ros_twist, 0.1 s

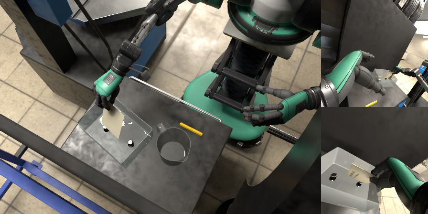R 581 -374 899, 34 -1 -94, 90 -28 34, 0, tips 17 42 125, 24 52 125, 5 53 125, -12 44 120, -27 51 109. L 418 67 1097, 8 -92 -39, -93 7 -36, 96, tips 15 12 123, 21 -106 124, 4 -106 125, -13 -107 122, -28 -104 102. Camera 830 8 1826, -33 -21 -92, -48 88 -3

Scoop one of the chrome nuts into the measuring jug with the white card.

right_twist: {linear: {x: 0.004, y: -0.001, z: -0.002}, angular: {x: 0.00, y: 0.00, z: 0.00}}
right_gripper: {position: 0.000}
right_thumb: {thumb_x: 0.000, thumb_y: 0.000, thumb_z: 0.000}
right_index: {index_x: 0.005, index_y: 0.017, index_z: 0.009}
right_middle: {middle_x: 0.000, middle_y: 0.000, middle_z: 0.000}
right_ring: {ring_x: 0.000, ring_y: 0.000, ring_z: 0.000}
right_little: {little_x: 0.000, little_y: 0.000, little_z: 0.000}
left_twist: {linear: {x: 0.000, y: 0.000, z: 0.000}, angular: {x: 0.00, y: 0.00, z: 0.00}}
left_gripper: {position: 0.096}
left_thumb: {thumb_x: 0.000, thumb_y: 0.000, thumb_z: 0.000}
left_index: {index_x: 0.000, index_y: 0.000, index_z: 0.000}
left_middle: {middle_x: 0.000, middle_y: 0.000, middle_z: 0.000}
left_ring: {ring_x: 0.000, ring_y: 0.000, ring_z: 0.000}
left_little: {little_x: 0.000, little_y: 0.000, little_z: 0.000}
